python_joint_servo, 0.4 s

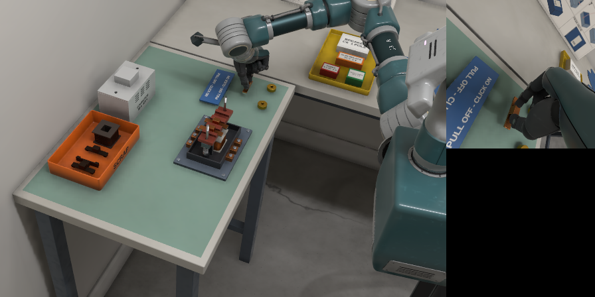R joints 126 70 -134 104 74 -108 121, 428 -452 34, -18 2 -98, -13 -99 0, 4, tips 15 32 124, 16 58 125, 6 44 68, -10 40 60, -21 40 54. Torso joints 527. Base. Camera 294 740 977, 11 -70 -71, -97 -22 7
arm.servo_j([2.198, 1.214, -2.335, 1.808, 1.298, -1.878, 2.117])
arm.gripper.move(0.004)
arm.move_thumb(0.015, 0.032, 0.124)
arm.move_index(0.016, 0.058, 0.125)
arm.move_middle(0.006, 0.044, 0.068)
arm.move_ring(-0.010, 0.040, 0.060)
arm.move_little(-0.021, 0.040, 0.054)
torso.move(0.527)
base.move(0.000, 0.000, 0.000)

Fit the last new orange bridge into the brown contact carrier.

arm.servo_j([2.330, 1.186, -2.244, 1.956, 1.253, -1.982, 1.866])
arm.gripper.move(0.000)
arm.move_thumb(0.016, 0.043, 0.120)
arm.move_index(0.018, 0.048, 0.122)
arm.move_middle(0.006, 0.044, 0.065)
arm.move_ring(-0.010, 0.041, 0.057)
arm.move_little(-0.021, 0.041, 0.052)
